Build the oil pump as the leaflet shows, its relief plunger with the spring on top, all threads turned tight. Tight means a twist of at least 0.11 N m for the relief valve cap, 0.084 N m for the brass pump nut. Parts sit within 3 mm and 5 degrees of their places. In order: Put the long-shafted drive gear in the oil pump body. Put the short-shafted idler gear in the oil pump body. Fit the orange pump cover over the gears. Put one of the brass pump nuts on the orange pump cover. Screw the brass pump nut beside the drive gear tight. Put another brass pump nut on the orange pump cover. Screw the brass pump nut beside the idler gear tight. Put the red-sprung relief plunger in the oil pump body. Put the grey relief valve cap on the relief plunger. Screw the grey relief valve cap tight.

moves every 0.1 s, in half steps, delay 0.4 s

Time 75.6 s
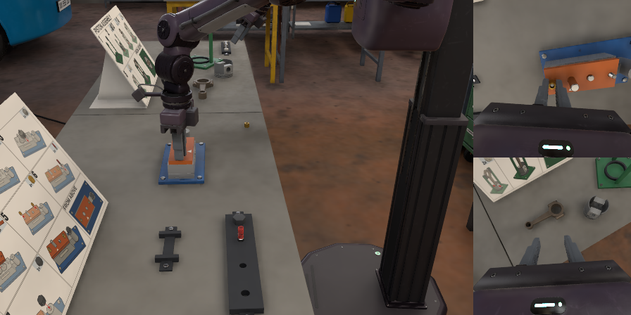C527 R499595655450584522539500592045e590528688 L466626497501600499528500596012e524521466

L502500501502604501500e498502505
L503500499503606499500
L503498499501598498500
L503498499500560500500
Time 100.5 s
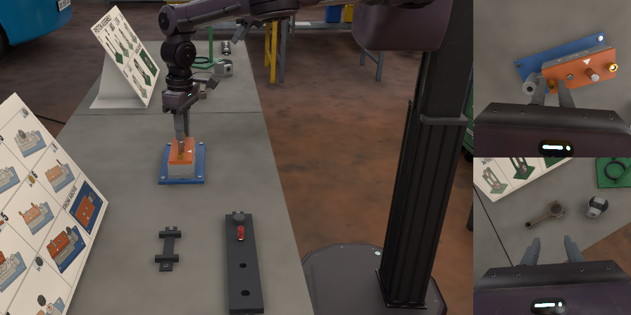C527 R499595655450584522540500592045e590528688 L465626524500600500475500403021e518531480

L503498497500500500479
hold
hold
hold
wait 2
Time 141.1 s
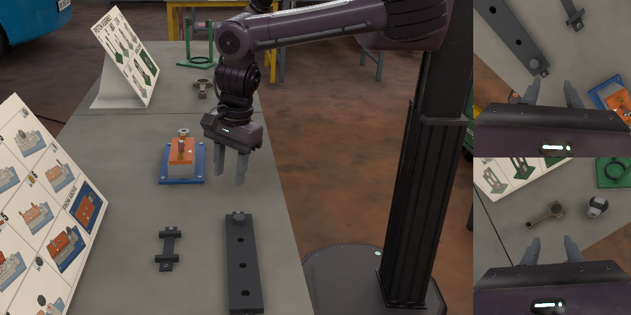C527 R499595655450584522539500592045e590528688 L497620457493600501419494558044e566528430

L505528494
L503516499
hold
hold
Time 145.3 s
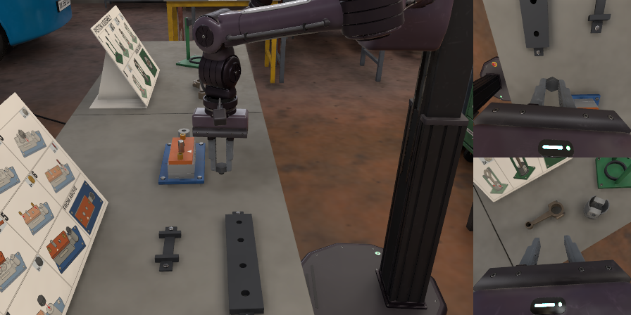C527 R499595655450584522539500592045e590528688 L490619473500600500400500502022e550529437

L462488588500456500500e440480574
L461488590500456500500e444486580
L461488594500456500500e447490588
L460490596499458502500e452494595
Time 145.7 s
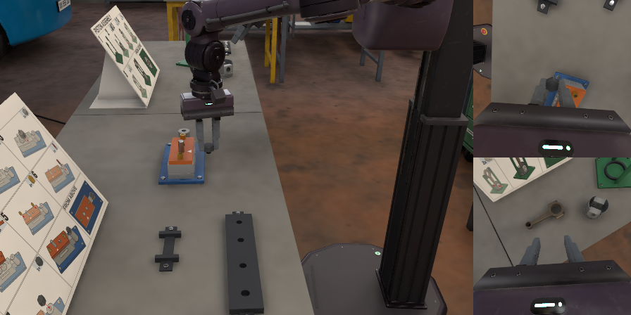C527 R499595655450584522540500592045e590527688 L482617494500600500405500470022e535524449

L463496591501460503500e460496596
L466502579501462503500
L474512563502468501500
L484526545502478501500
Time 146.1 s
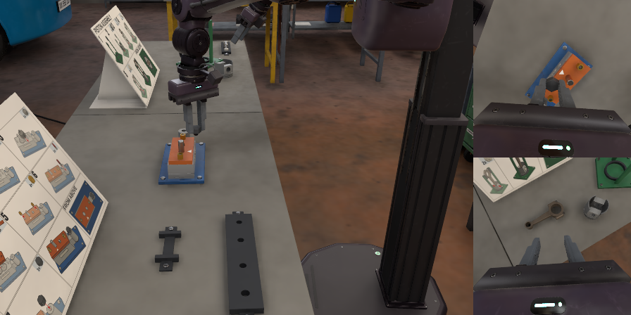C527 R499595655450584522540500592045e590528688 L473615514501600500420500440022e523520467

L490532526500488500500
L496528509
L502516501
L503506497501500503500
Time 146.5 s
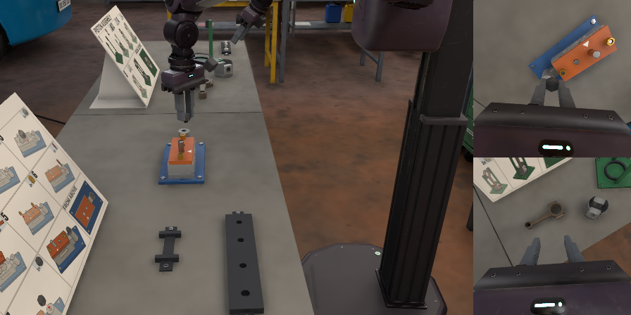C527 R499595656450584522540500592045e590528688 L466616533500600500441500420022e517521485

L503500497
hold
hold
hold
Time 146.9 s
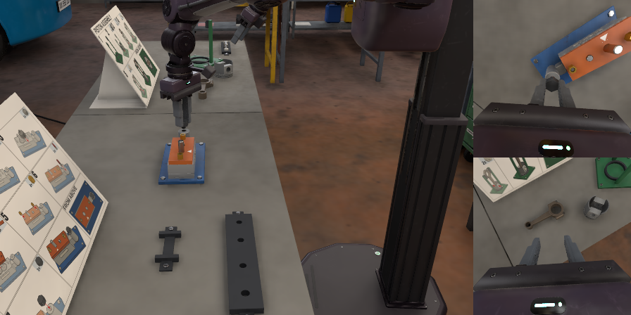C527 R499595655450584522539500592045e590528688 L464622536501600500445500416022e516526490

hold
L504498495
hold
hold
hold
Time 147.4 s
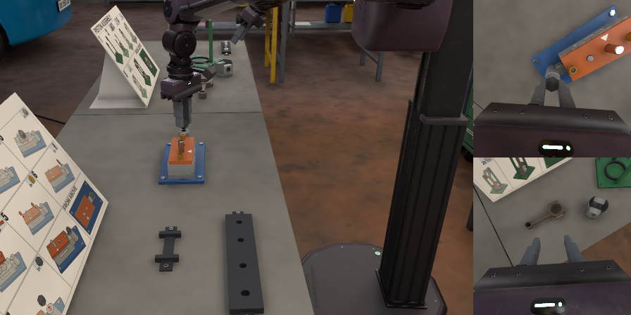C527 R499595655450584522540500592045e590528688 L464622536500600500445500416022e516526490

L501504498
L501508498
L502508496
L502506496
L503504497
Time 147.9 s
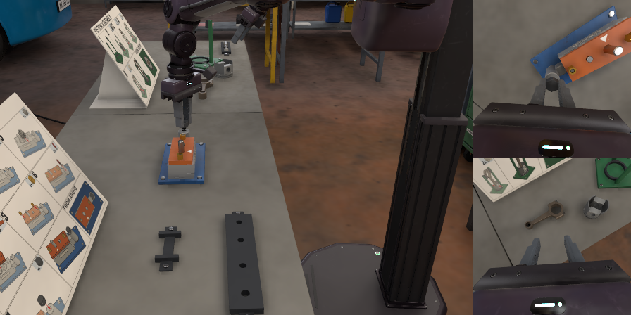C527 R499595655450584522539500592045e590528688 L464622536500600500445500416022e516526489

L501502498
hold
hold
L501504498500544500500
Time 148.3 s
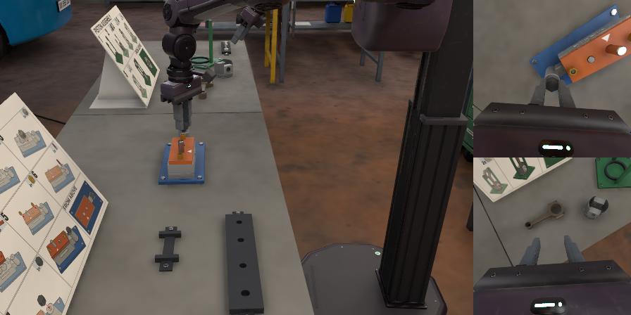C527 R499595655450584522540500592045e590528688 L464624536500600500445500416022e516527490

L501504498500588500500
L502504496500602500500e497476516
L502504496500604500500
L502504496500606500500
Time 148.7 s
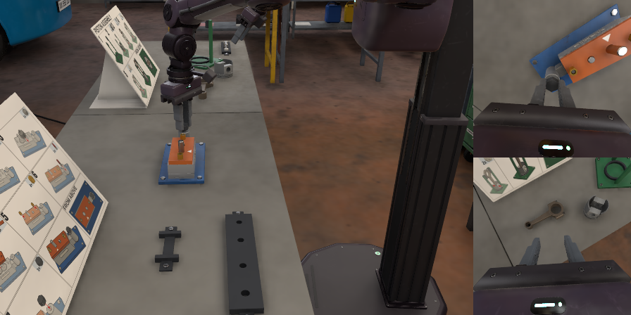C527 R499595655450584522539500592045e590528688 L464624536500600500445500416022e516527490

L502502496500604500500
L502502496500604500500e499498511
L502502496500606500500e499504506
L502502496500604500500e499504508
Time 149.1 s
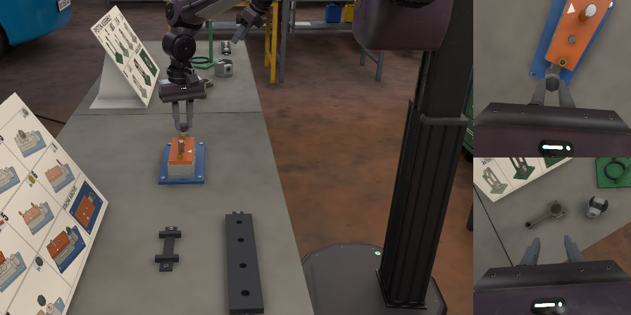C527 R499595655450584522540500592045e590527688 L464624536500600500404500473022e515522492

L502502496500604500500e499506508
L502502496500604500500e498508504
L502502496500604500500e499506506
L502502496500604500500e499500506
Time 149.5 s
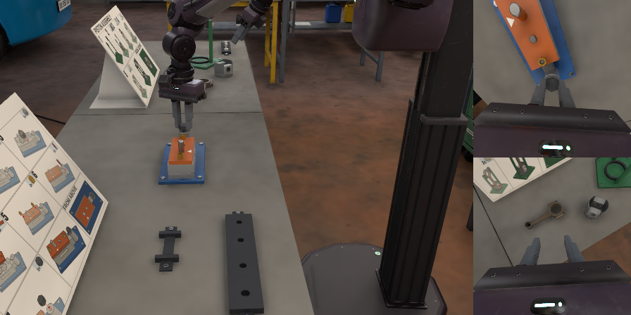C527 R499595655450584522539500592045e590528688 L464624536500600500414500550022e516520493

L502502496500604500500e499506506
L501502498500604500500e498508504
L501502498501602498500
L502502496501602498500e498502508
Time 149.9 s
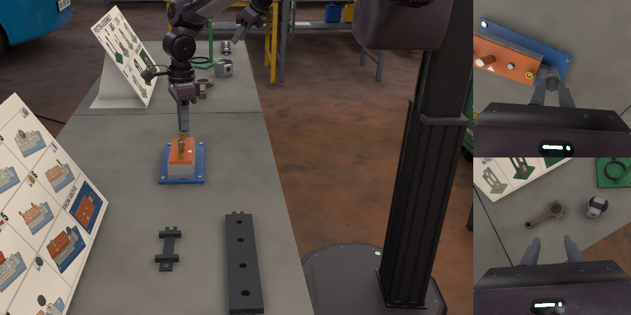C527 R499595655450584522540500592045e590528688 L464624536500600500475500597022e515520493

L502502496500604500500e499508502
L502502496500604500500e499506502
L502502496502604501500e499504506
L501502498502602501500e499502506
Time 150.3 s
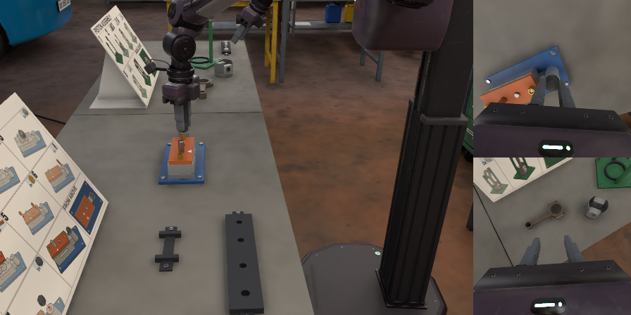C527 R499595655450584522539500592045e590528688 L464624536500600500552500586022e515519494

L501502498500602500500e499506508
L501502498500604500500
L502502496501596498500
L502502496500560500500
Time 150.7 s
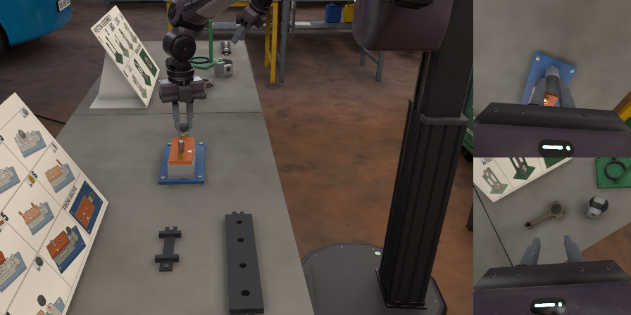C527 R499595655450584522539500592045e590528688 L464624536500600500597500523022e515519493

L502502496500520500500
hold
L502502496500500500500
hold
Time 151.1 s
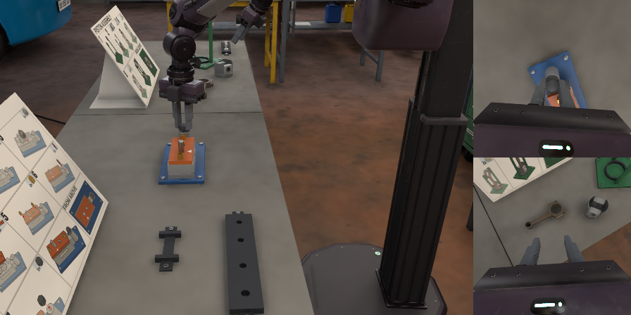C527 R499595655450584522539500592045e590528688 L464625536500600500586500449022e516517495

L502502496500500500510
hold
L502502496500498500500
hold
hold
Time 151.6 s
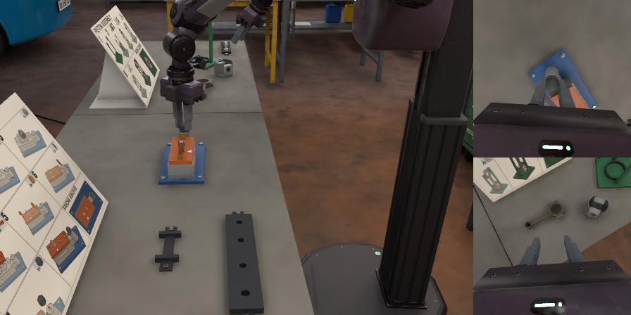C527 R499595655450584522539500592045e590528688 L464625536500600500580500441022e516517495

hold
L504498500500492500500
L504496500500454500500
L503498499500416500500
L501500498500398500500
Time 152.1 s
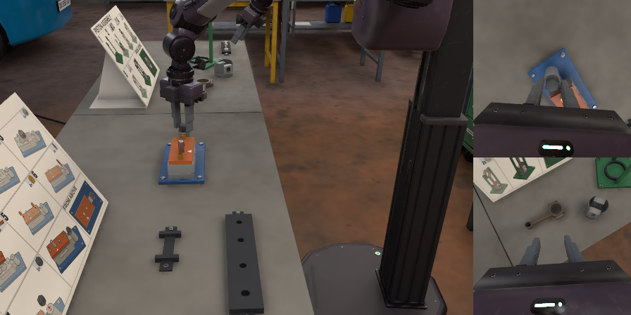C527 R499595655450584522539500592045e590528688 L464625536500600500581500441032e516517495

L501500498500396500500
L503498497499396502500
L505498498499396502500
L503498497500396500500
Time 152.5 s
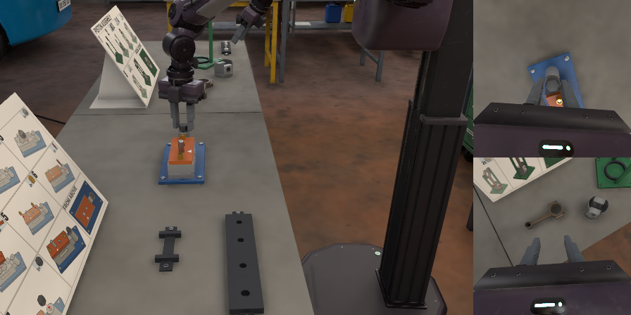C527 R499595655450584522540500592045e590528688 L464625536500600500596500471032e515519494

L501500498500394500500
L503500499500396500500
L503500499500396500500e500514504
L503498499499396502500e499502506
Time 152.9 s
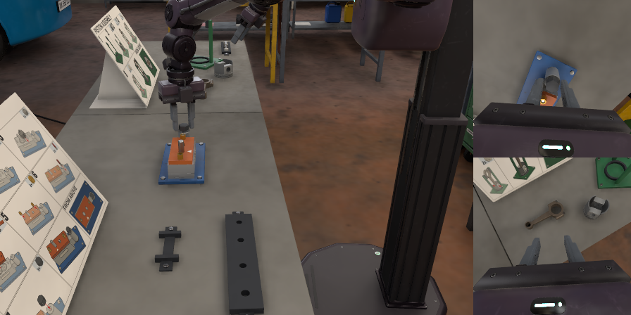C527 R499595655450584522539500592045e590528688 L464625536500600500587500549032e515525491

L503498499499394502500e499500506
L503498497500394500500e499504506
L503498497500396500500e499504506
L503500497500396500500e496502509
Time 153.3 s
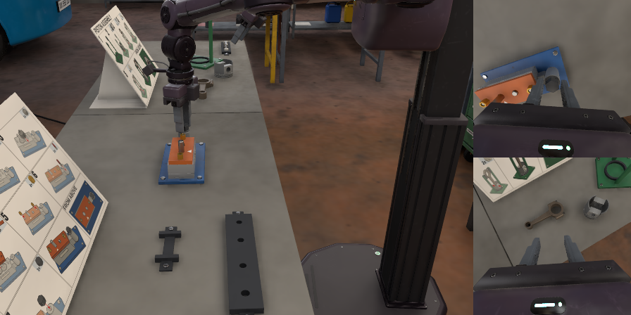C527 R499595655450584522540500592045e590528688 L464625536501600500525500597032e516530490

L503500499500394500500e501502507
L501498498500394500500e498500510
L503498497500396500500e497502507
L503498497499396502500e498502505
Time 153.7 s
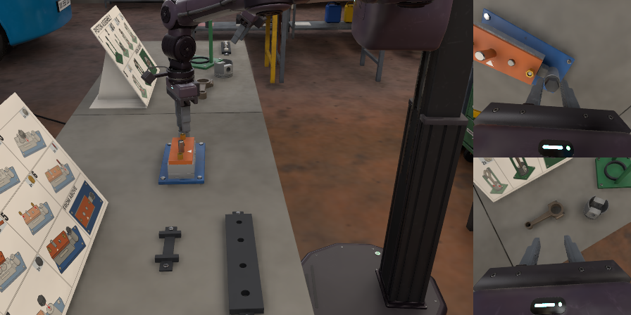C527 R499595655450584522540500592045e590528688 L464625536500600500448500585032e516530490

L503498497500396500500e500504504
L501498498500394500500e500502509
L503500497500394500500e496502509
L503498499500396500500e499502508
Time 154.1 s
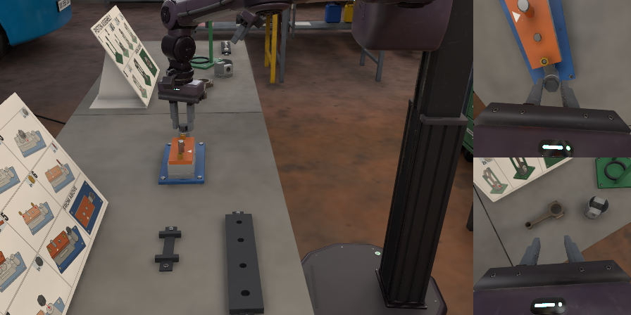C527 R499595655450584522539500592045e590528688 L464625536500600500402500521032e516530490

L503498497500396500500e499500506
L503500497500394500500
L501498498500402500500e498504510
L503500497500440500500
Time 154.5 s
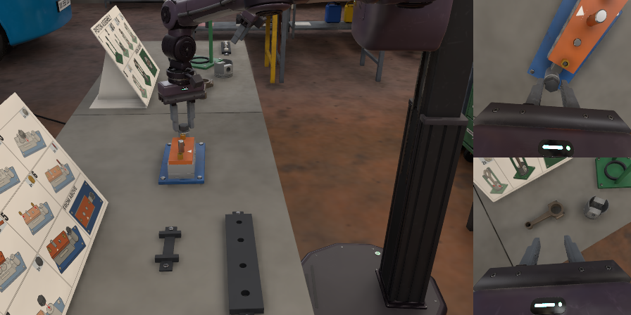C527 R499595655450584522539500592045e590528688 L464625536500600500417500444032e516530490

L503496499500480500500
hold
hold
L503500497500500500468
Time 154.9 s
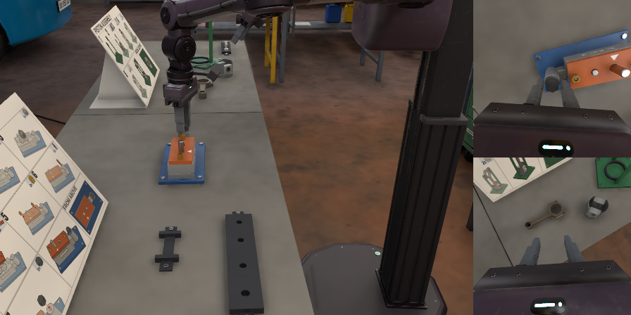C527 R499595655450584522539500592045e590528688 L464625536500600500481500402032e516530490

hold
hold
hold
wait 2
L501498498500508500500
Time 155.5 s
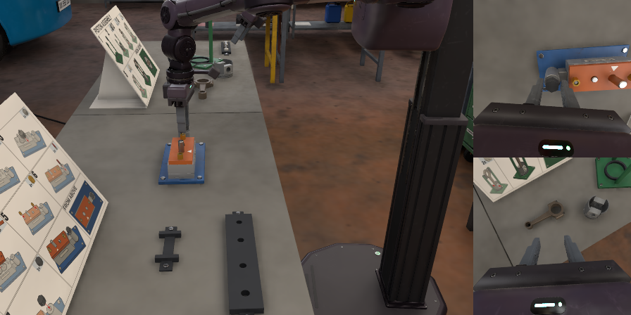C527 R499595655450584522539500592045e590528688 L464625536501600500490500401032e516530490

L501498498502546501500e498484510
L501498498502584501500
L502498496500602500500
L502498496500606500500
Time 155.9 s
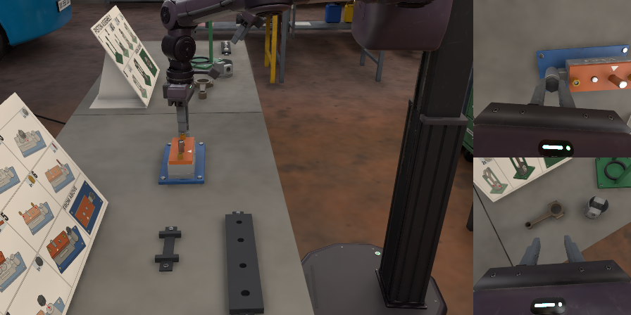C527 R499595655450584522539500592045e590528688 L464625536501600500490500401022e516530490

L502498496502604501500
L502498496502604501500e500474515
L502498496500606500500
L502498496500604500500e499488513
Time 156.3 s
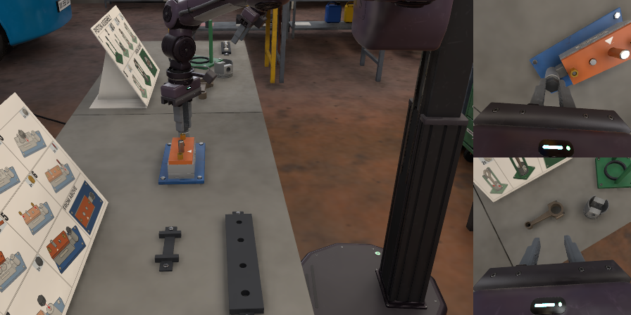C527 R499595655450584522540500592045e590527688 L464625536501600500440500420022e515526491

L502498496500604500500e498502504
L502498496500604500500e498504504
L502498496500604500500e499500506
L502498496500606500500e499498506
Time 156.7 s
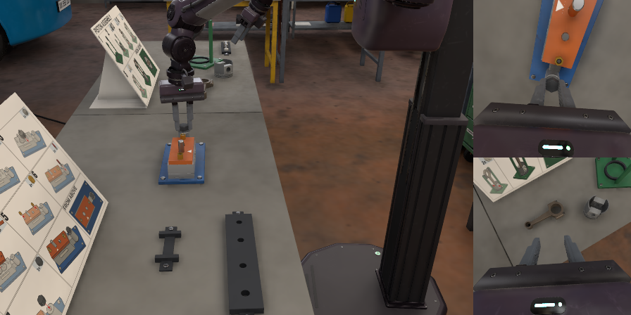C527 R499595655450584522540500592045e590528688 L464625536500600500401500488022e515520493

L502498496500606500500e499504506
L502498496500604500500e498506504
L502498496501604498500e499504508
L502498496501604498500e499502508
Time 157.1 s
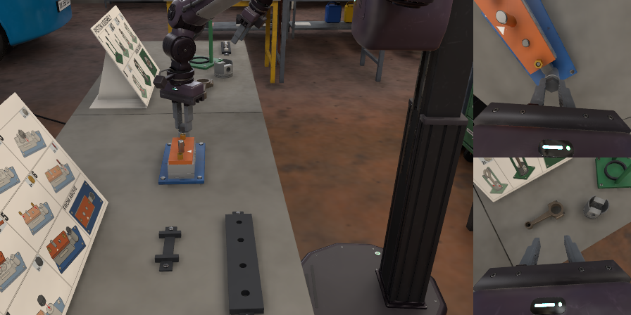C527 R499595655450584522539500592045e590528688 L464625536500600500422500563022e515520494

L502498496500606500500e499506506
L502498496500606500500e499506506
L502498496500604500500e499508506
L502498496500604500500
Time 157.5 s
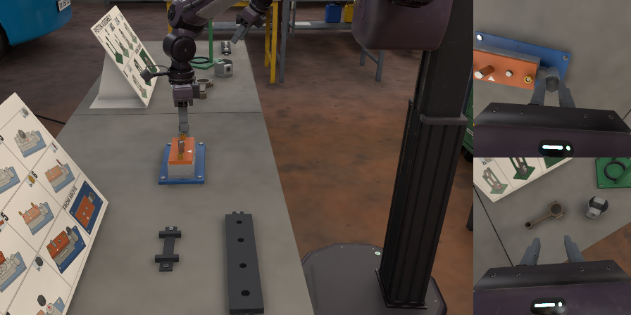C527 R499595655450584522540500592045e590527688 L464625536500600500491500600022e515520494

L502498496501604498500e499500508
L502498496501606498500e498508504
L502498496500606500500e498504504
L502498496500606500500e499496506
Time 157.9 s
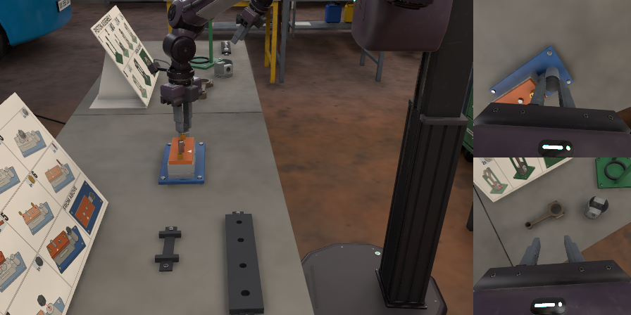C527 R499595655450584522539500592045e590528688 L464625536500600500566500575022e515521493

L502498496501604498500
L502498496501598498500
L502498496500562500500
hold
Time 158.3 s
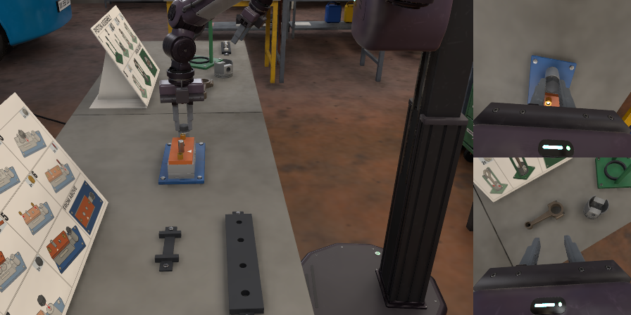C527 R499595655450584522540500592045e590528688 L464625536500600500600500504022e515520493

hold
L502498496500500500500
hold
L502498496500500500510
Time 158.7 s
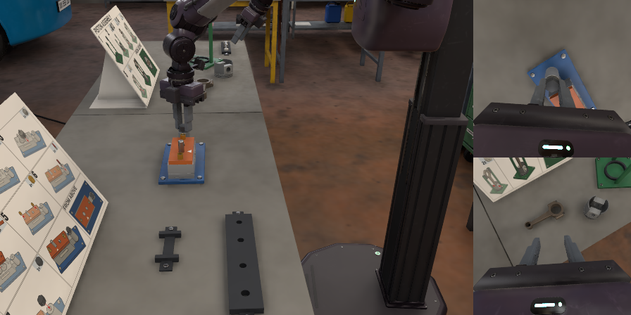C527 R499595656450584522539500592045e590528688 L464625536500600500582500442022e516517495

hold
hold
hold
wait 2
L504498500500492500500
